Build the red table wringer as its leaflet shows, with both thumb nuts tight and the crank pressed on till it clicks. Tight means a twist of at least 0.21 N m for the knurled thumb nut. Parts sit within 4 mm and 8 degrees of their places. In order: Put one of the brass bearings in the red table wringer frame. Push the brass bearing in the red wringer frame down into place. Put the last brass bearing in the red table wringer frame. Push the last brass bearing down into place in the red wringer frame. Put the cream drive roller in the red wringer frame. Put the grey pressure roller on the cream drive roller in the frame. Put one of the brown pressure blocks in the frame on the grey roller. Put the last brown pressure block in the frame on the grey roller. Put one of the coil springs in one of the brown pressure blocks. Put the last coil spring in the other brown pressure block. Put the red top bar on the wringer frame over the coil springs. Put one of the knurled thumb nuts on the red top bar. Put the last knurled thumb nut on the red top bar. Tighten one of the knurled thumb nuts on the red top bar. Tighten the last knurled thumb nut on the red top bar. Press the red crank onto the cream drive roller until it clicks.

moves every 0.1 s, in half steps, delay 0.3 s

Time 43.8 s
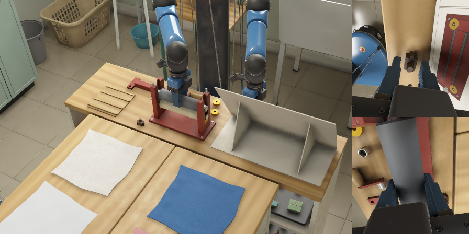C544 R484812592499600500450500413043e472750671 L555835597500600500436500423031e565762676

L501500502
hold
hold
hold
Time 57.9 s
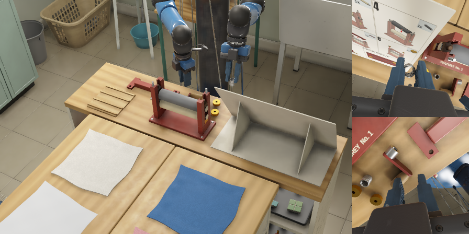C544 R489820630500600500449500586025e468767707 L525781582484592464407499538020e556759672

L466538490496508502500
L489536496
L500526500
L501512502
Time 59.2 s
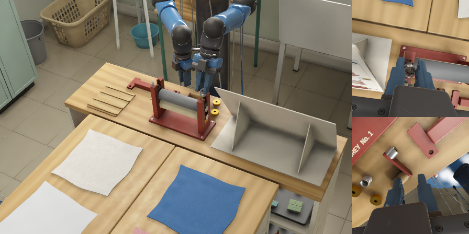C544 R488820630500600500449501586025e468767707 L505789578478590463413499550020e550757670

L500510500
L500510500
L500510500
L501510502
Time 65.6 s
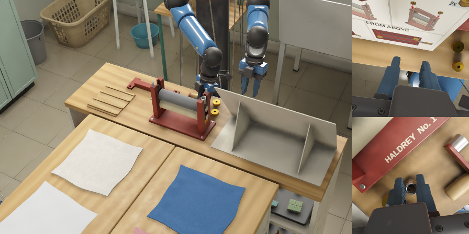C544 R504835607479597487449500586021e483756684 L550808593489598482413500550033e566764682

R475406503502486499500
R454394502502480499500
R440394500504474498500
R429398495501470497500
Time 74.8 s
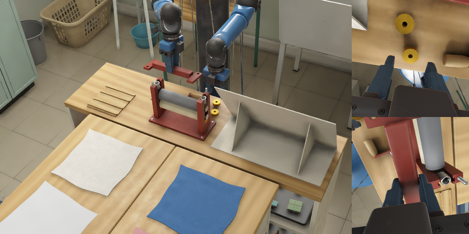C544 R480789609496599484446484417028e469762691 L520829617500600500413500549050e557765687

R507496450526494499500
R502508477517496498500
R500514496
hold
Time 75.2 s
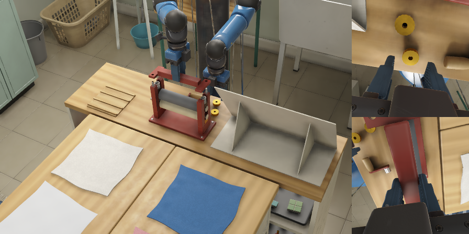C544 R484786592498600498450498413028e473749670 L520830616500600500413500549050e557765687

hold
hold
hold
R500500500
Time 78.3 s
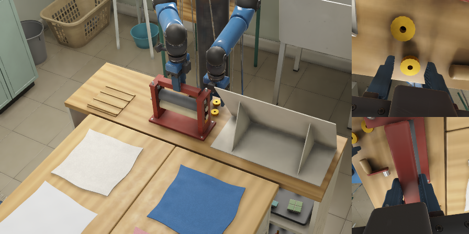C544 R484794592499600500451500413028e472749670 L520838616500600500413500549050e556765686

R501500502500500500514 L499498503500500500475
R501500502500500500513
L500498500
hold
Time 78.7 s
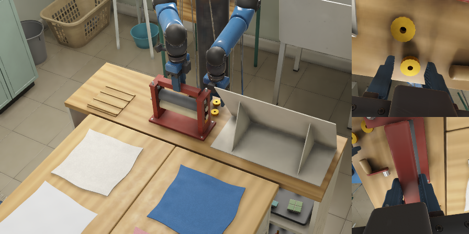C544 R484794592499600500451500413028e472749670 L520838616500600500413500549050e556765686

hold
L500500500
L500500500500500500492
hold
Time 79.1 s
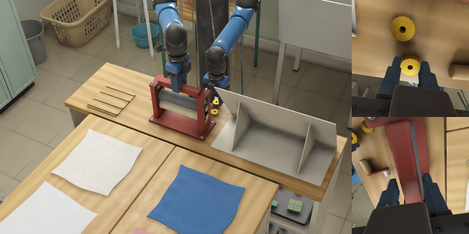C544 R484794592499600500451500413041e472749670 L520838616500600500413500549031e556765686

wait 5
R498486501 L500484500
R498474501 L497464499
R495462504497500499500 L483436497
R488454512490500498500 L463412493
R465460533480500494500 L442400490502500499500
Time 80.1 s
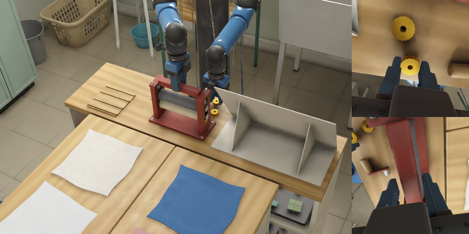C544 R484791592499600500451500413041e472749669 L519832616500600500413500549031e556765687

R443472552473502491500 L426400489
R430488567477502489500 L416404487503500501500
R424502577485500492500 L411406485
R427522580494500492500 L412408483
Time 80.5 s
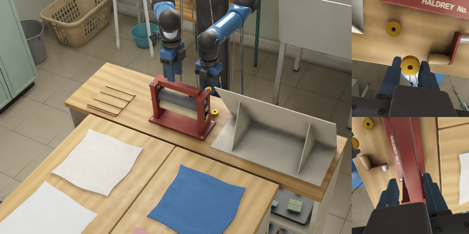C544 R475783600504599484450488414041e468757680 L506811614500600500413500549031e550762681

R433540577502498490500 L413412480
R441556575506498490500 L415420476502500499500
R449566574511498490500 L413428471
R454572571512498492500 L407444465
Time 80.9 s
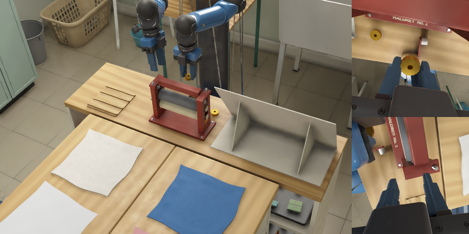C544 R461787615511597480449488415041e461765699 L488793610500600501413499549031e537753671

R459572567513498494500 L403464460498500501500
R465558557509498496500 L416496463496500502500
R471536541504498498500 L438522468495500503500
R484516523 L467530483
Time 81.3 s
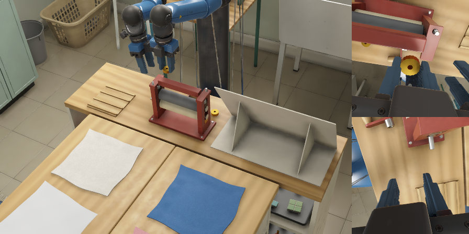C544 R451803631517598488450498413041e459768712 L468781603501600502413500549031e521735660

L493524495
L504516498
hold
hold
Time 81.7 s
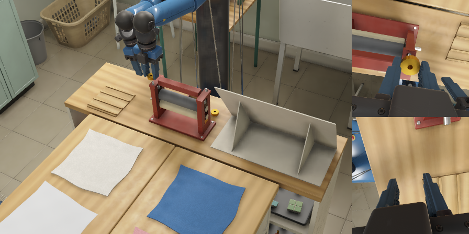C544 R446808637519598490451500413041e460769717 L459786599500600500413500549031e515725656

R498500501502500499500
hold
R500500500
hold
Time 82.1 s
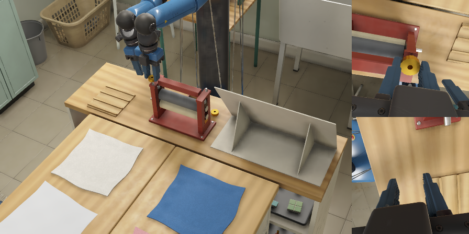C544 R447808637519598491451501413041e460769716 L459787599500600500413500549031e515725656

L501500502
L502502504500502500500
L501506502
L500510500
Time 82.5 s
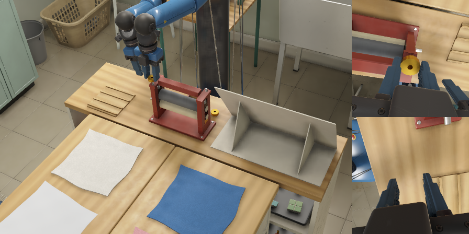C544 R447808637519598491451501413041e460769716 L459787599500600500413500549031e515725656

L500510500
L500508500
hold
L501500502
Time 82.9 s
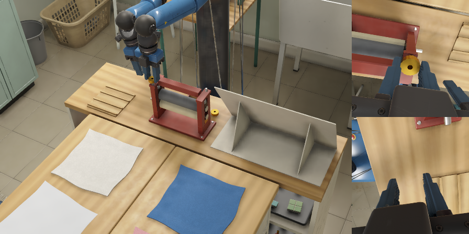C544 R447808637519598491451501413041e460769716 L459789599500600500413500550031e515725656

hold
hold
L500500500500500500515
L500500500501500502510
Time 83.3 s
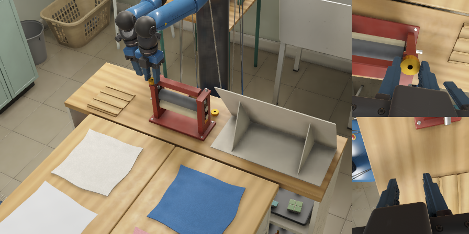C544 R447808636519598491451501413041e460769716 L459790599500600500413500550031e515725656

hold
hold
hold
hold
hold
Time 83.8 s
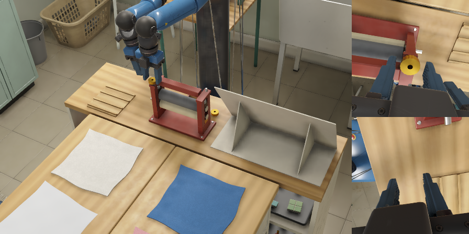C544 R447808637519598491451501413041e460769716 L459790599499600500413499550042e515725656

L501498502
hold
hold
hold
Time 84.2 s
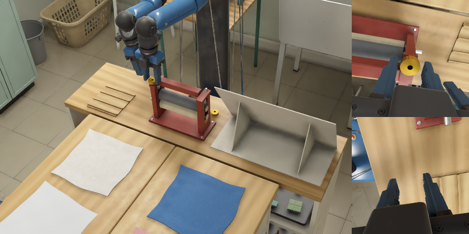C544 R447808637519598491451501413041e460769716 L459790599499600500413499550041e515725656

L500484500500500500509
L505468502500496500500
L524460508500484500500
L548462517499470503500
L572476525499456503500
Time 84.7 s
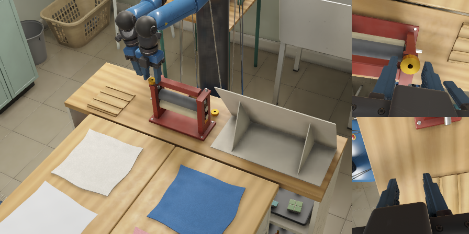C544 R447808637519598491451501413041e460769716 L459787599499600500413499550041e516726656

L589498533499446503500
L595520532500442504500
L594536530502440504500
L589550524501440502500
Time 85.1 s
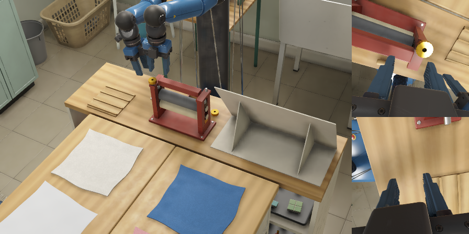C544 R447808637519598491451501413041e460769716 L471781603497600499403498525050e527742663

L583562520500442500500
L578572514501444502500
L572578507501444502500
L569580500500442500500
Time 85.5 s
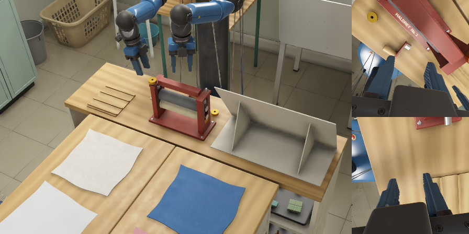C544 R447808637519598491451501413041e460769716 L492790609495600497402495480050e542756673

L565582491502442499500
L554584478504444500500
L544582468505448497500
L533570466507458497500
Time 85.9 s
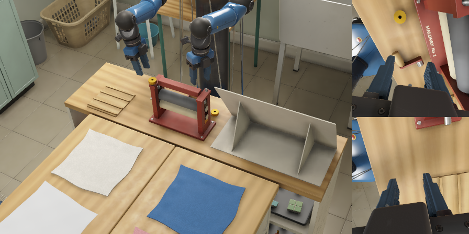C544 R447808637519598491451501413041e460769716 L509810609497600496424495435050e551762680

L520558473505470497500
L507542483502484499500
L502526495
L501512502
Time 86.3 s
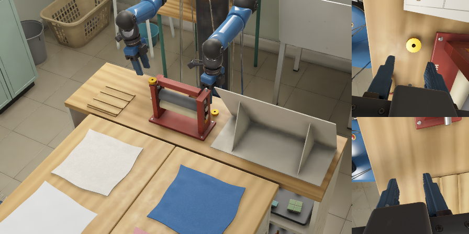C544 R447808637519598491451501413041e460769716 L516824603499600500447499415050e552759674

hold
hold
hold
L497508499
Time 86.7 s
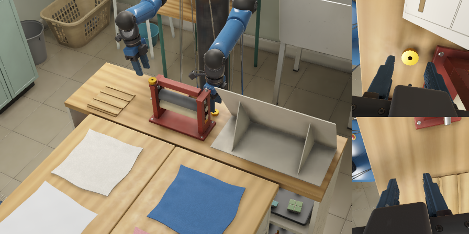C544 R447808637519598491451501413041e460769716 L517830602499600500451500413050e552759673

L497518499499500498500
L498522501
L498524501
L500524500
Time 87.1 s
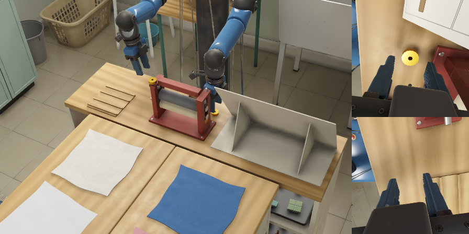C544 R447808637519598491451501413041e460769716 L517831602499600500451500413050e551758673

L500520500
hold
L501502502
hold
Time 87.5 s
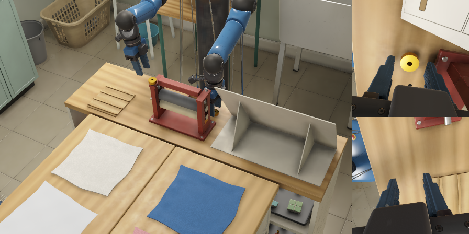C544 R447808637519598491451501413041e460769716 L517837602500600500451500413050e550758672

hold
L500500500500500500476
hold
hold
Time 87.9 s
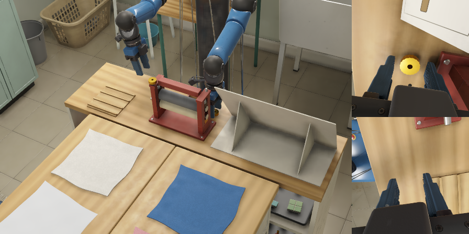C544 R447808637519598491451501413041e460769716 L517837602500600500451500413050e550758672

hold
hold
hold
hold
hold
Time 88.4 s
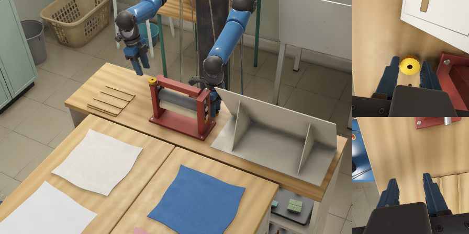C544 R447808637519598491451501413041e460769716 L517837602500600500451500413031e550758672

L500498500500500500492
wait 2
L500486500
L501468502500498500500
L507446510498484501500
L511428519495466503500
L512420521495452504500
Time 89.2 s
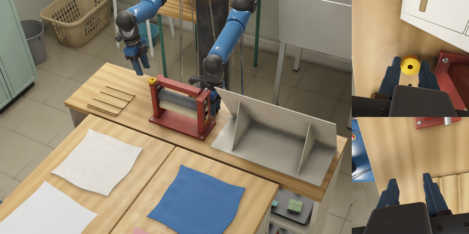C544 R447808636519598491451501413041e460769716 L517833602500600499453499412031e551758673

L512416516496442506500
L506414504498438505500
L497412490502436504500
R499500498 L490412478504436503500
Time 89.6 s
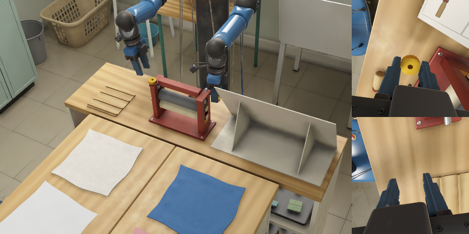C544 R447808637519598491451501413041e460769716 L519817606497600495484495402031e555763681

L486416471504438503500
L482420467501438502500
L478426459501436502500
L474438450505438502500
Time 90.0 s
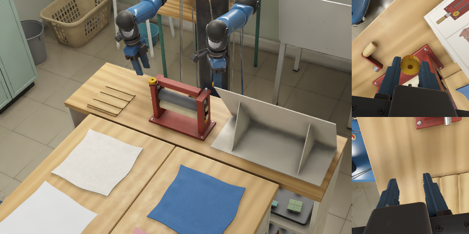C544 R447808636519598491451501413041e460769716 L518798602497600495532496405031e552760675

L472454442507444501500
L474480446506454499500
L477502458505466497500
L486514476504482498500
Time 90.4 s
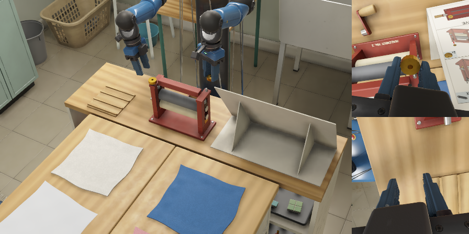C544 R447808637519598491451501413041e460769716 L512784591498600497571499430031e546750661

L497516493
hold
L502502504
hold
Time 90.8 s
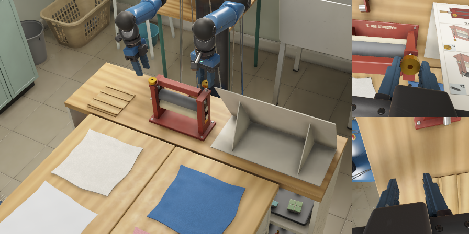C544 R447808636519598491451501413041e460769716 L509787585500600501581500442031e543744655

hold
L499502498
L497504499
L498506501
